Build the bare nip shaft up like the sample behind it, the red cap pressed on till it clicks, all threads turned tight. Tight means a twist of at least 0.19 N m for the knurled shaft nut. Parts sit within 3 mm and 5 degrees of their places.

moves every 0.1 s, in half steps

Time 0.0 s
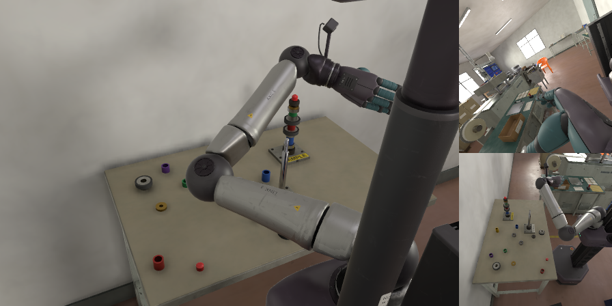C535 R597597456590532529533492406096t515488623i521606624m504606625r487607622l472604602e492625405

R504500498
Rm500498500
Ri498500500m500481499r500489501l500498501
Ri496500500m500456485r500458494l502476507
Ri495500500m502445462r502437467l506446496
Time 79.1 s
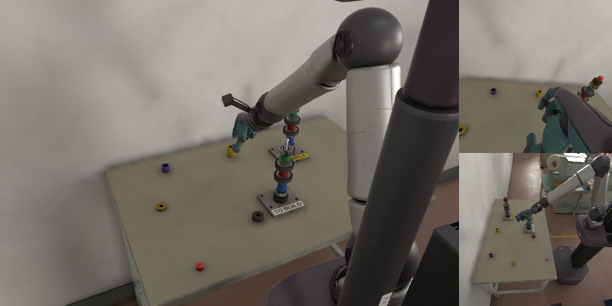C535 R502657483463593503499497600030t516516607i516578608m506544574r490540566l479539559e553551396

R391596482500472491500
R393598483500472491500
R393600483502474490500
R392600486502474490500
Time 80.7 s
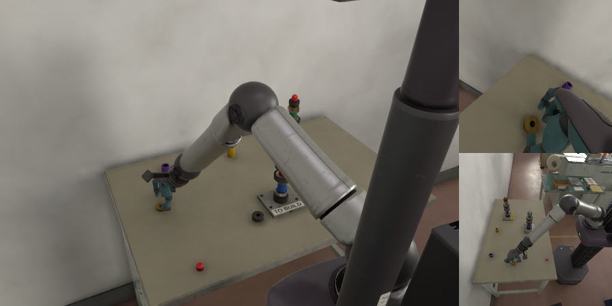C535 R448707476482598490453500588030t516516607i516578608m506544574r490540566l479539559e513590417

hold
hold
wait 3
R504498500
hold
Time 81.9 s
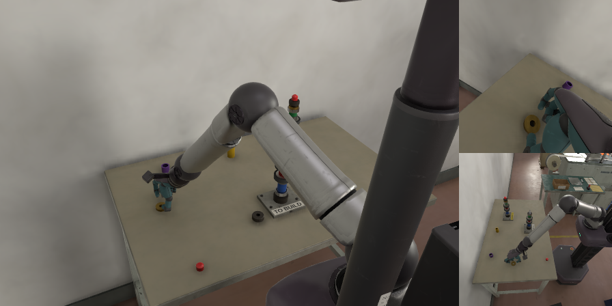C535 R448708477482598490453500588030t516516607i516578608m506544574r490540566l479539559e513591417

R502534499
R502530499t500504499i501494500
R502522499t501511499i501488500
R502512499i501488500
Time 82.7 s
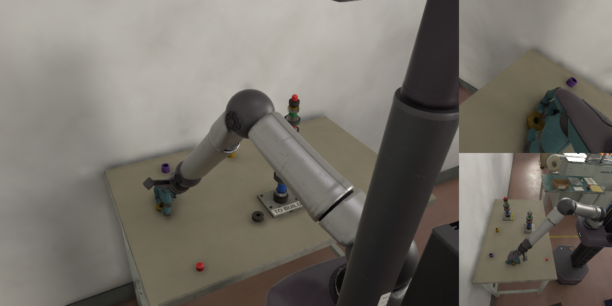C535 R448713477482598490453500588019t517522606i517568607m506544574r490540565l479539559e512595419

Rt500503499
Rt500505499i501493499m500500497r500500497l501501497
R502496499t500506498i501493498m500500497r500500497
R502492499m500500497l501501498
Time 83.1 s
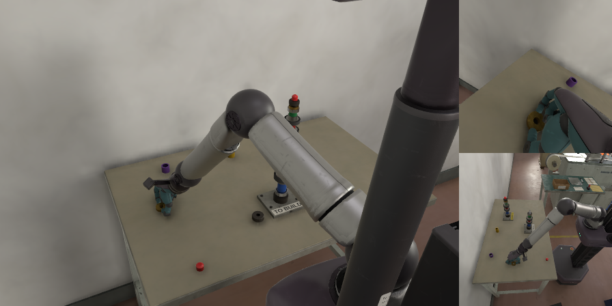C535 R448713477482598490453500588018t517523607i517568608m506544569r490540561l479540555e512595419

R502486499m500500497r500500497l500500498
R502478499
R502468499t499504498m500500497r500501497l500500498
R502454499
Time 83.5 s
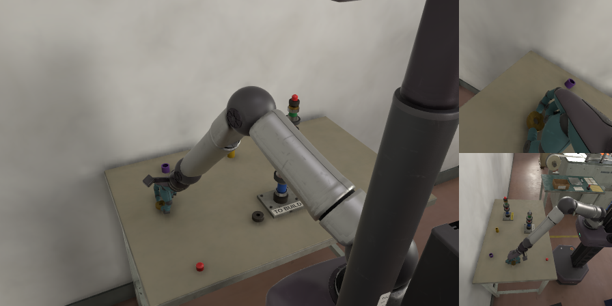C535 R448711477482598490453500588017t517524607i517568608m506544567r490540559l479540553e513593418

R506444499500502500500m500500497l500501498
R515440500500504500500i501492497r500501499
R534438498500510500500
R559432499500518500500m500501499r499501499l500501499
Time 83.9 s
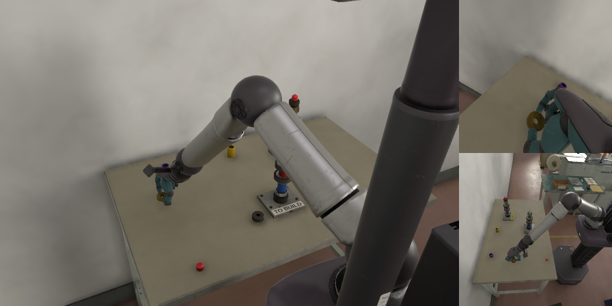C535 R450702477482598490455500589017t517524607i517568608m506544564r490541557l478541551e515586415

R583426499500526500500
R602418502500534500500
R613414501500536500500r500501499
R617412501500538500500
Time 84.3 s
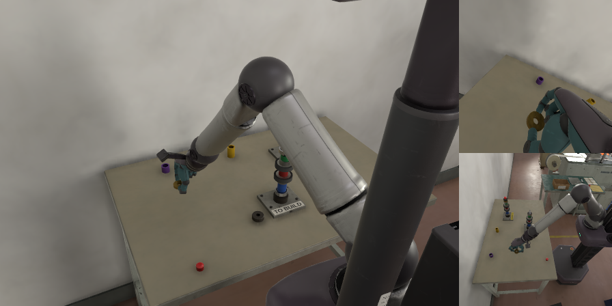C535 R466689477480598494472500596018t517524607i517568608m506545563r490542556l478542551e518574407

R620412502500540500500
R619414505500540500500
R620416507500540500500
R621416509499538498500
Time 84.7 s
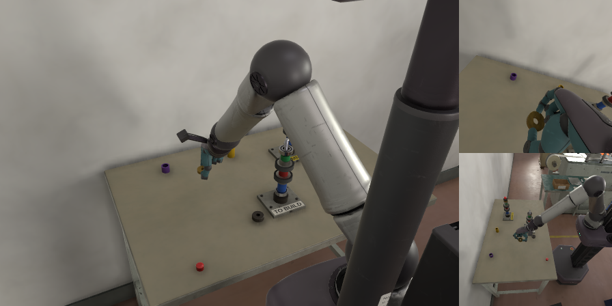C535 R485675478479598499493500600018t517524607i517568608m506545563r490543556l478542550e522563395

R621418510499538498500
R622418512499538498500
R624422516500538500500
R625424518500538500500
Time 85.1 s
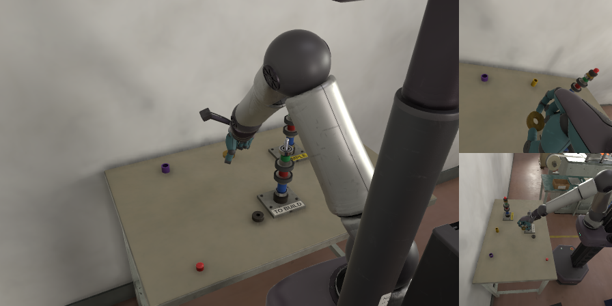C535 R504663480479598503514500599018t517524607i517568608m506545563r490543556l478542550e526556386

R627428519500540500500e528474465
R630434520500540500500
R631444517500540500500
R630454515500538500500
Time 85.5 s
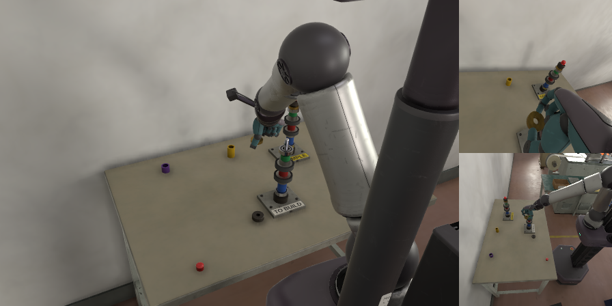C535 R521654483480598507533500594018t517524607i517568608m506545563r490543556l478542550e531552381

R622466512499536498500
R608478510499530498500
R587490506500524500500
R561496503500516500500
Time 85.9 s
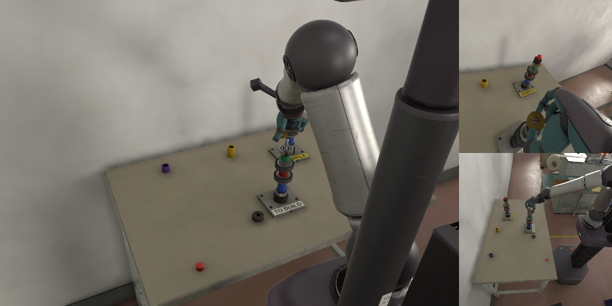C535 R540649485482598510550500587018t517524607i517568608m506545563r490543556l478542550e533551381

R539498500500510500500
hold
hold
R504500498500502500500
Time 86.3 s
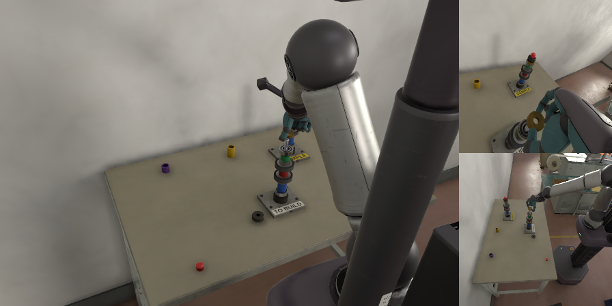C535 R544649485482598511553500585018t517524607i517568608m506545563r490543556l478542550e534551381

hold
hold
R502508499
R502518499
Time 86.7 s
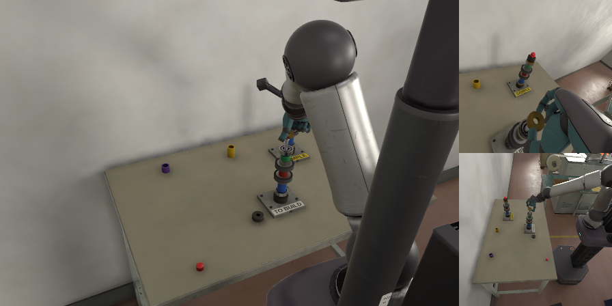C535 R544650485482598511553500585018t517524607i517568608m506545563r490543556l478542550e533551381

R502524499
R502522499
R501514497
hold
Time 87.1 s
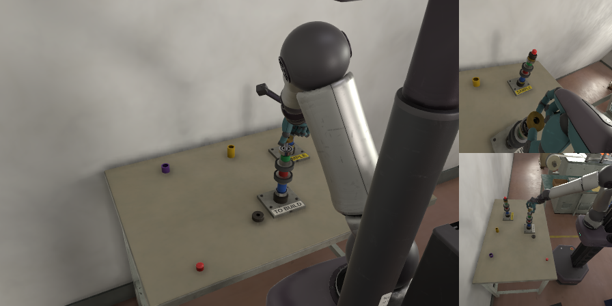C535 R544654485482598511553500585018t517524607i517568608m506545563r490543556l478542550e532552383

hold
hold
R502508499
R502518499
R504530498
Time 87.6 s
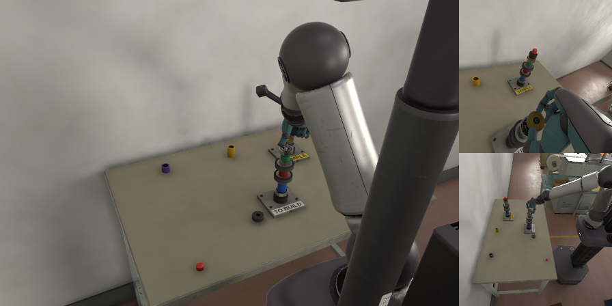C535 R544655485482598511553500585018t517524607i517568608m506545563r490543556l478542550e532552384

R504536498
R504534498
R502524499t498503499i501493497
Rt499501499i500498499
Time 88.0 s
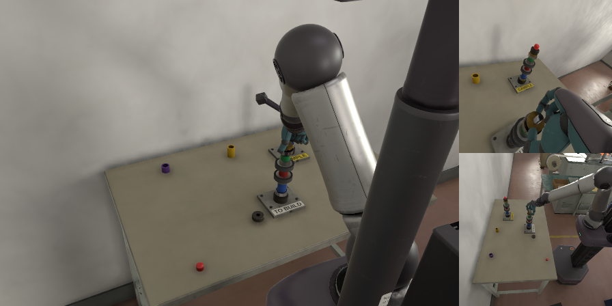C535 R544660485482598511553500585018t517524607i517568608m506545563r490543556l478542550e530554387

Rt500499500i500501500
Rt500496500i499503500
Rt499494501i499505500
Rt499494499i499507499m500499505r500500503l500498504
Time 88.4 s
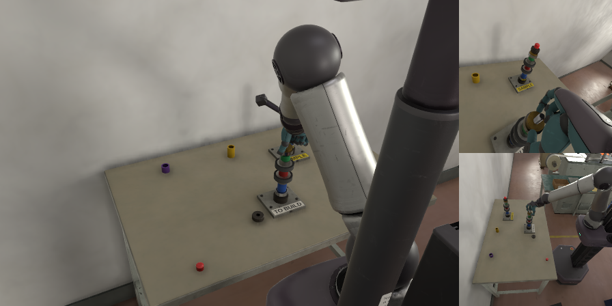C535 R544661485482598511553500585023t517520607i517571608m506545563r490543556l478542550e530554387

Rt500499499i500504499m500498507r500499503l500499503
Rm500499507r500498507l501498505
Rt500501500m500500506r500499503l501499502
R502494499r500500502l500500502
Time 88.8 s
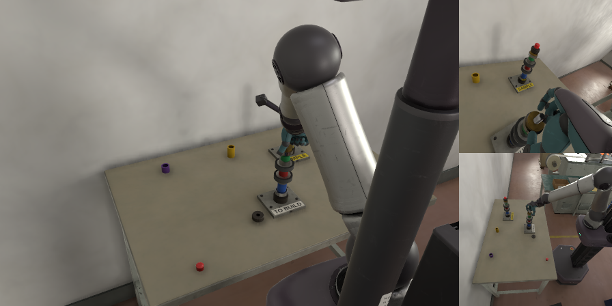C535 R544661485482598511553500585026t516519606i517575608m506543571r490541562l478540555e530554387

R501484497r500500502l500500502
R501480497t501511500i501488500m500500501r500499505l501499504
R503480497t501512500m500500501r500499504
Ri501493500
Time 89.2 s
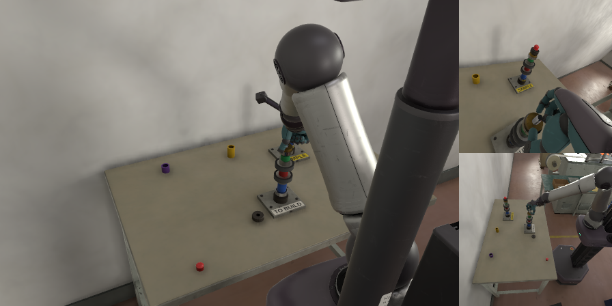C535 R544658485482598511553500585013t517527607i517566608m506543574r490540566l479539559e531554386

Ri501497500
R502500499t500499499i500497499
Rt500504496i502488494m500500498r500500498l500501498
R502502499t500501500i500499500m500501500r500501500l500501500
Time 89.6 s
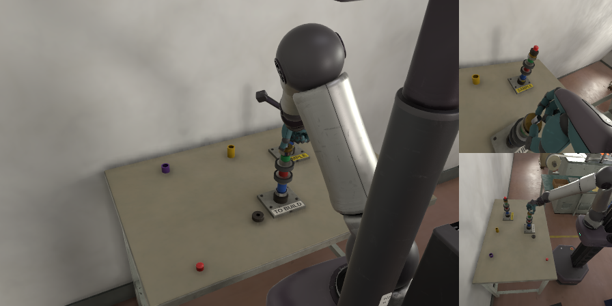C535 R544658485482598511553500585006t517531605i518560606m506543574r490540566l479539559e531553386

R502504499t501508497i501493497m500500499r500500499l500500499
R501508497t500498502i499505503m500500501r500500501l500500501
R501516497m500500501
R502526499i499506502
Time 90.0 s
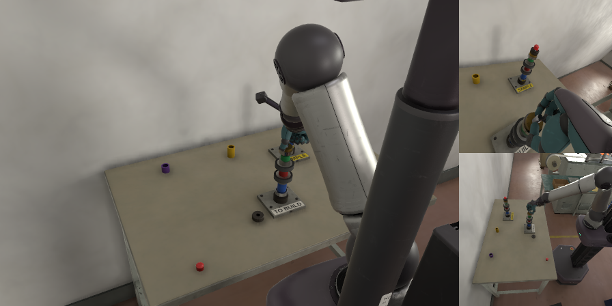C535 R544659485482598511553500585005t517532606i518561607m506543574r490540566l478539559e530554386

R502536499i499502501
R504544498
R503548497
R503544497t500498503i499503503
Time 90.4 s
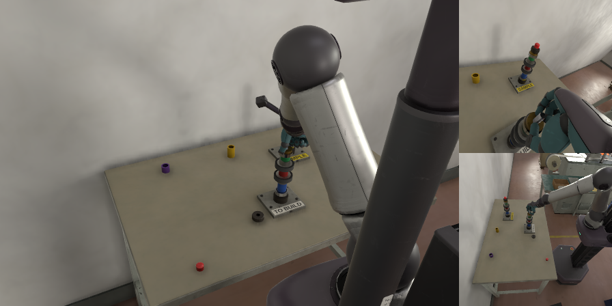C535 R544661485482598512553500585005t518532604i518561606m506544574r490540566l478539559e530555389

R502540495
R502534495
R502522495t500502502i500499501m500500499r500500499l500500499
R500500496t499500503i499500502
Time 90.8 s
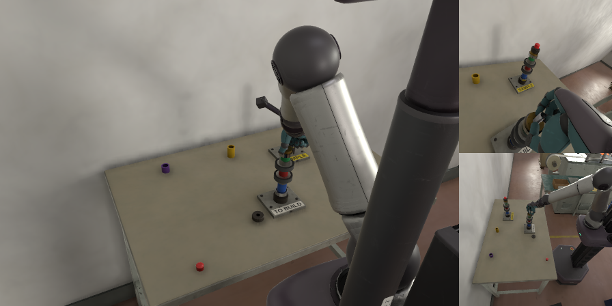C535 R544662485482598512553499585004t518533603i518561605m506544574r490540566l478539559e530555389

R501472497t499494504i499505503l501500500
R501448497t498487503i498512503m500500501r500500501
R502430499t498488501i498513501
R503434497t499492500i499508500l500500501
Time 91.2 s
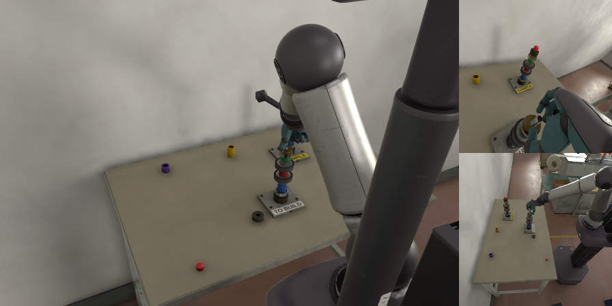C535 R544656485483598511553500585019t517523606i517571608m506544574r490540566l479539559e531553385

R503450497
R502468499
R502484499
hold
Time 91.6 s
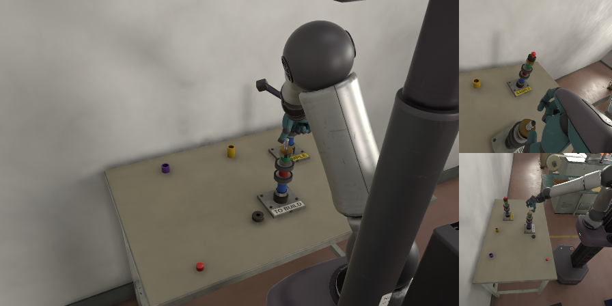C535 R543650485482598511553500585024t517520606i516574607m506544574r490540566l479539560e533551381

hold
hold
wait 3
Rt500498504i500504506m500500504
Rt502490513i501513515m499504522
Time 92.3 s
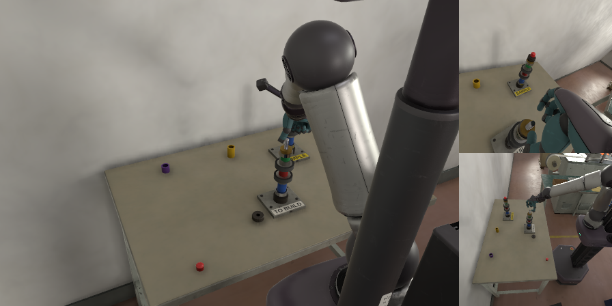C535 R544650485482598511553500585027t517518609i516577612m506543577r490540566l479539560e533551381

Rt500479517i503524516m498528543
Rt499473512i506524509m498552543
Rt500480504i506513503m500555526
Rt498489499i504506499m502533506
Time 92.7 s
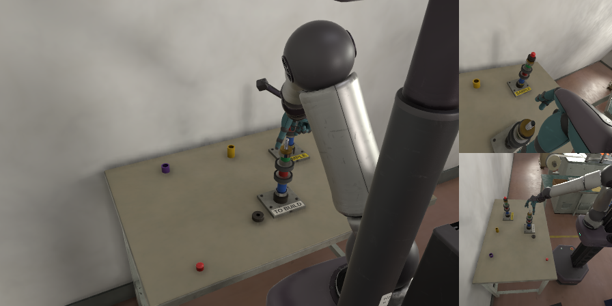C535 R544650485482598511553500585095t517490624i522604625m505597626r490540566l479539560e533551381

Rm502516500
Ri501503499
R499498498500498500500t499505501i501496500m501493500
R489498494502490499500t500511501i501490500m500488500
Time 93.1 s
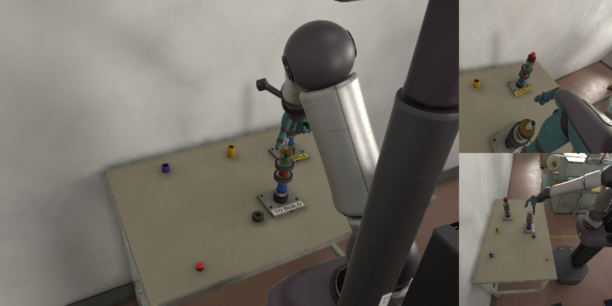C535 R543650485482598511553500585093t515491624i524599626m506600625r490540566l479539560e533551381

R473500490501478497500t500515501m500489500
R450504483502462495500t500512500i500494498m500488500
R433508478503446492500t500511500i500492499m500488500
R423518476503434492500t500505500i500489500m500489500
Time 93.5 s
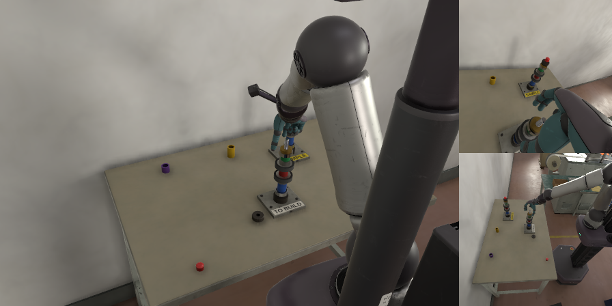C535 R535651483484598508534498594064t515507624i524587625m506585625r490540566l479539560e537549380

R424528473503428492500t500505500i500494500m500495500
R436542476503430492500t500504500i500495500m500497500
R449554479503434492500t500504500
R464562479503438492500t500504500i500497500m500497499
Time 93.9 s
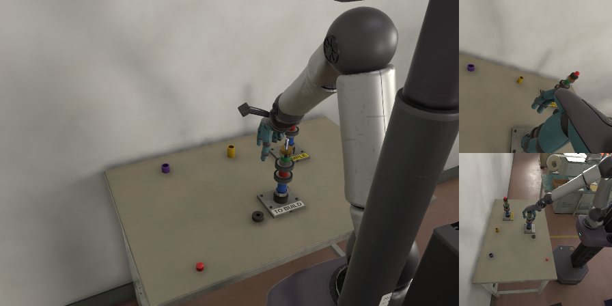C535 R525658479487599503496496600054t515512624i524581625m506581625r490540566l479539560e548547386

R477568480504440494500t501517498i499491499m500491498r500500498l500500498
R487570477504442494500t500501500i499500500m500501500r500499500l500499500
R495578474504440494500i500502500m500503501r500500501l500500501
R497586470502434495500r500500501l500500501
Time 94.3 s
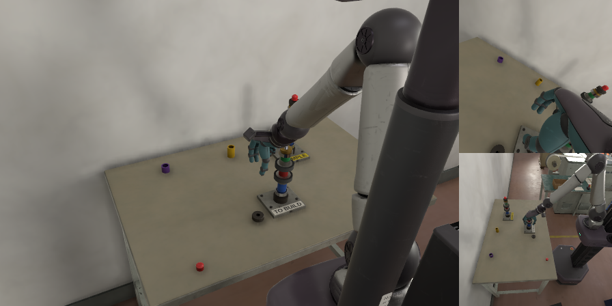C535 R523668476491600501468496595047t515517624i523579625m506579625r490540566l479539560e564551399

R498592468502430495500i501502500
R500594467504426494500
R503594463504426494500
R505594463504428494500
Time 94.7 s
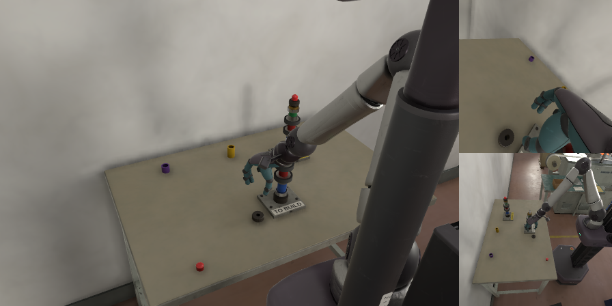C535 R523686470496600499430498571051t515514624i524580625m506580625r490540566l478539560e585564414

R506586464504434494500
R506578469504442494500
R504560474502454495500
R502542481501468497500
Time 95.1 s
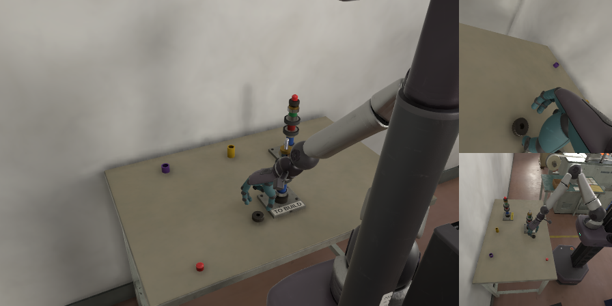C535 R524698465500600500411500546051t515514624i524580625m506580625r490540566l478539560e600580423

R503524488499482498500
hold
hold
hold
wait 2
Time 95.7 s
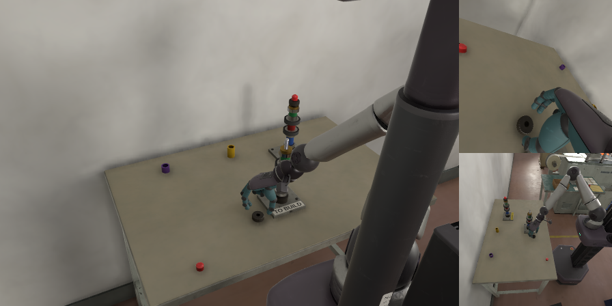C535 R524700464500600500409500541051t515514624i524580625m506580625r490540566l478539560e603585425

hold
R499500498
R498500496
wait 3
R499508498t500504500i500496500m500496500
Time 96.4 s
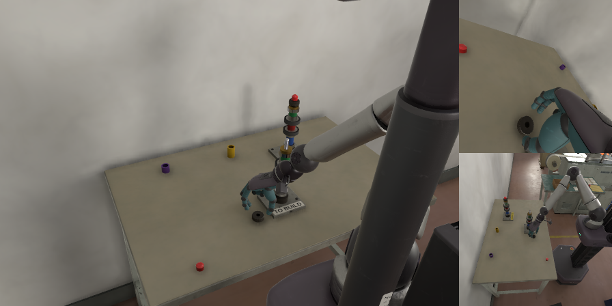C535 R524700464500600500409500542051t515514624i524580625m506580625r490540566l478539560e603584425

R501516497t500505499i500498500m500498499r500500499
R501528497t500503500i500497500m500497500r500500499
R503534497t500504500m500498500
R501532497t500499500i499500500m500501500r500500501
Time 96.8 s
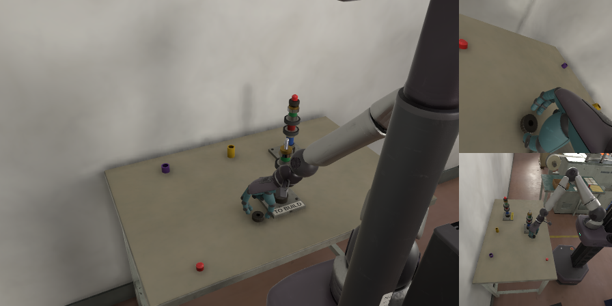C535 R524705464500600499409500541043t515519624i524577625m506576625r490540566l478539560e602587426

R501524497t500504500i500497500m500498500r500500499l501500499
R501516497i500495500m500495500r500500501l501500500
Rt500507500i500491500m500491500
Rt500504500i500498500m500498500r500501500l500500499
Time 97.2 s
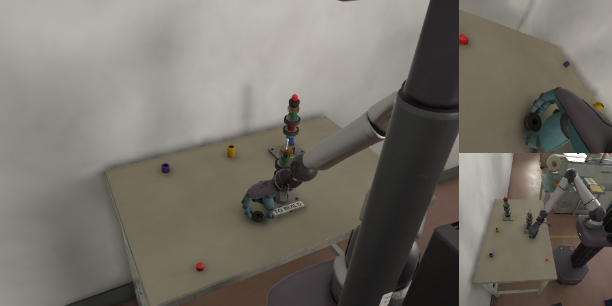C535 R524707464500600500409500542033t515523624i524571625m506571625r490540566l479539560e602589428

Ri500497500m501500500r499500500l499500500
Ri500499500m500498500
Rt500506499i500496500m500495499r500500498l500500499
Rt500511498i499494499m499493498r501500497l501501497
Rt501512497
R502492499t501513497i499493498m500492498r500500497l501501497
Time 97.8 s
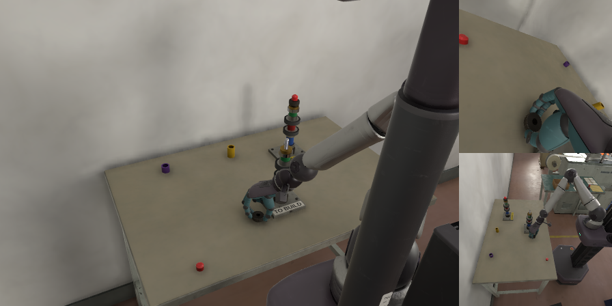C535 R524707464500600500409500541030t515524624i524569625m506570625r490540563l479540557e601589428

R500478500r500500497
R500452500502498499500l500500498
R503426501502496499500r500500497l500500498
R507400501500490500500
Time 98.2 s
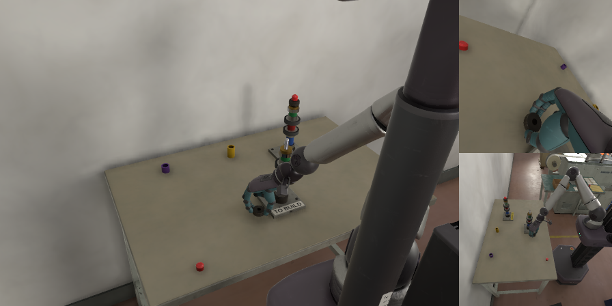C535 R524702464500600500409500541030t516524624i524569625m506570625r491540560l479540554e603585425

R511380506500484500500i499494499r500501497l500501498
R518368511500480500500
R521364517500476500500
R524362520500476500500r499501499l500501498
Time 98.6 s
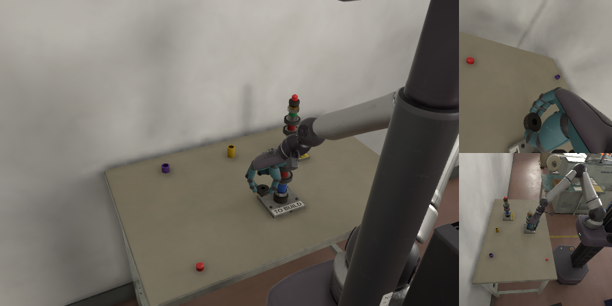C535 R527682466501600500405500532030t516524624i524569625m506570625r491541558l478541552e611580416

R526362523498474501500
R532364527498476501500
R538368535498474501500r500501499
R544378544500476500500
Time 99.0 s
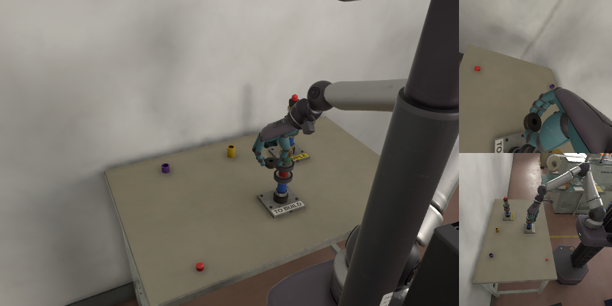C535 R532658471500600500401500517030t516524624i524569625m506570625r490542556l478542551e617579410

R548388553501474502500
R553412557500476500500
R551438558500478500500
R545466550500484500500
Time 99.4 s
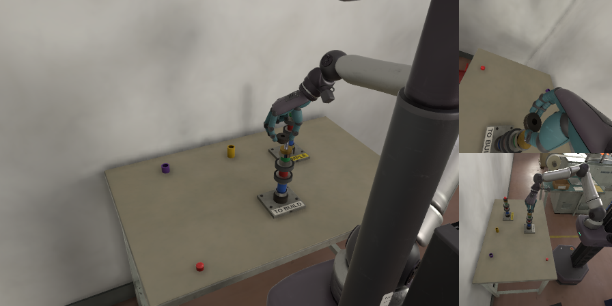C535 R540645481500600500400500504030t516524624i524569625m506570625r490542556l478542551e618581411

R533486538500488500500
R520498524
hold
R504500505
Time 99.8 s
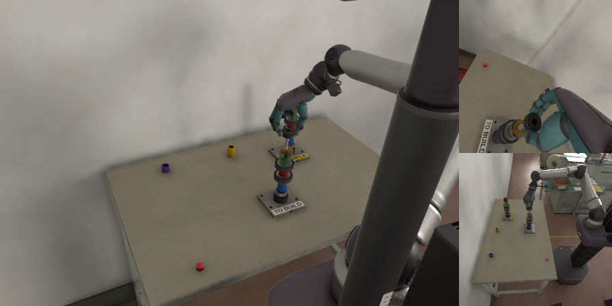C535 R544644485500600500400500500030t516524624i524569625m506570625r490542556l478542551e618584414

hold
hold
hold
R500504496
R500510496
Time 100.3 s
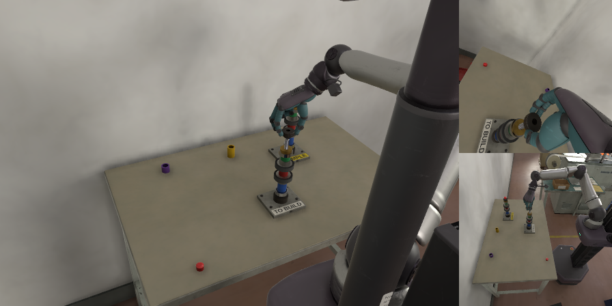C535 R544645485500600500400500500030t516524624i524569625m506570625r490542556l478542551e618584414

R500514496
R500514496
hold
hold
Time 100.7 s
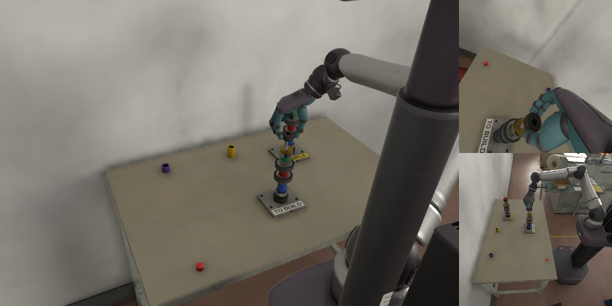C535 R544647485500600500400500500030t516524624i524569625m506570625r490542556l478542551e618585414

hold
hold
R499506498
R499514498
R499524498
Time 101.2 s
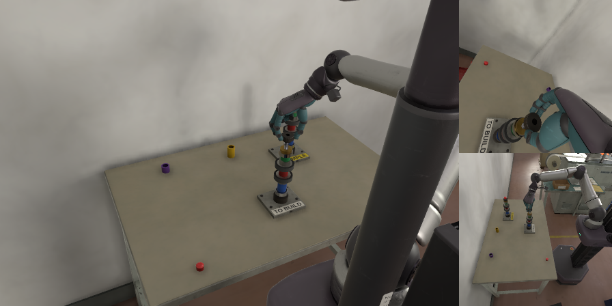C535 R544649485500600500400500500030t516524624i524569625m506570625r490542556l478542551e618586414

R499528498
R499526498
R499520498
hold
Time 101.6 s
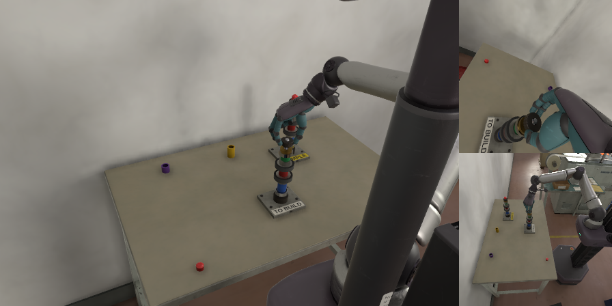C535 R544652485500600500400500500030t516524624i524569625m506570625r490542556l478542551e619587415

hold
hold
Rt500515496i499493498m500492497r500501500
R499498498500508500500t501519495i499491498m499490497
R499498498500544500500
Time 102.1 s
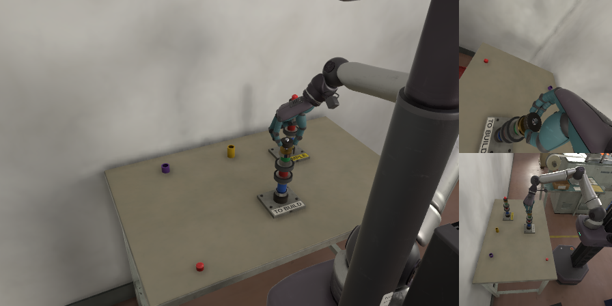C535 R544653485500600500400500501029t516525624i524569625m506570625r490543556l478542551e619587415

R499498498500586500500i499491498m500490497
R499498498500622500500t501520495
R499500498500634500500
R499500498500628500500
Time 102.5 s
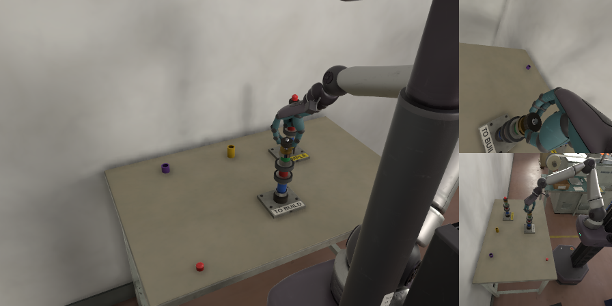C535 R544653485501600499420501560029t515525624i524568625m506569625r490543556l478542551e613571404

R501500497503616501500
R501500497503604501500
R503500497503592501500e333422453
R501498497502584499500e351448463
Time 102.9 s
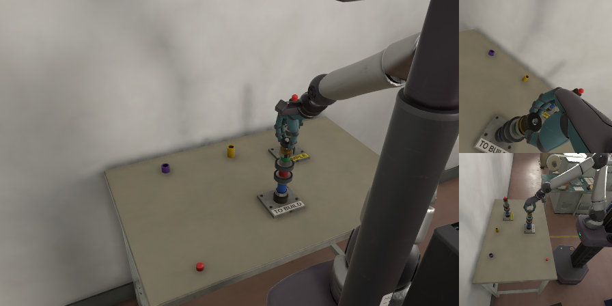C535 R543653485500600499464501593029t515525624i524568625m507570625r490543556l478542551e587552394

R501500497502578499500
R501500497500578500500
R501500497500582500500
R504498498499590498500
